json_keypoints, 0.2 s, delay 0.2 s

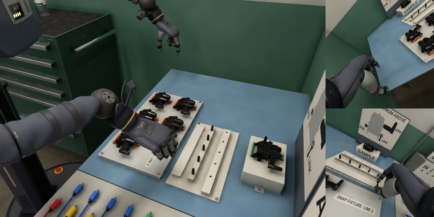R 543 -266 61, 30 11 -95, 87 -44 22, 5, tips 15 33 124, 16 62 126, 7 44 68, -9 41 61, -21 41 55. L 567 297 122, 1 0 -100, -91 42 -1, 45, tips 15 -6 124, 15 -87 125, 6 -44 74, -10 -40 66, -22 -39 60. Base. Camera 533 -740 552, 0 81 -59, 100 -1 -2
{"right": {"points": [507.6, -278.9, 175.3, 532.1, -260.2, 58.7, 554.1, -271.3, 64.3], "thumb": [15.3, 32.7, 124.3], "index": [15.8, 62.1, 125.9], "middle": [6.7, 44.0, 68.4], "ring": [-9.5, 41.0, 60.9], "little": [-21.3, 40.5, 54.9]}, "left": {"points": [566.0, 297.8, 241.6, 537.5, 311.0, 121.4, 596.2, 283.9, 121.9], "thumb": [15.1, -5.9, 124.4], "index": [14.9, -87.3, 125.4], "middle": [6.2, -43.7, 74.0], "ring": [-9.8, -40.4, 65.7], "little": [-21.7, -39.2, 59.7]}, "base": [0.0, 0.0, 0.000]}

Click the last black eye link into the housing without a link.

{"right": {"points": [412.4, -226.6, 180.0, 442.5, -211.1, 64.4, 459.8, -219.7, 69.5], "thumb": [15.2, 37.7, 122.7], "index": [15.6, 56.1, 123.8], "middle": [6.6, 43.8, 68.9], "ring": [-9.5, 41.2, 60.8], "little": [-21.1, 40.5, 54.7]}, "left": {"points": [565.7, 298.0, 241.8, 537.3, 311.2, 121.6, 595.9, 284.1, 122.1], "thumb": [15.1, -6.0, 124.4], "index": [15.0, -87.4, 125.7], "middle": [6.3, -43.9, 73.7], "ring": [-9.9, -40.6, 65.3], "little": [-21.5, -39.2, 59.8]}}
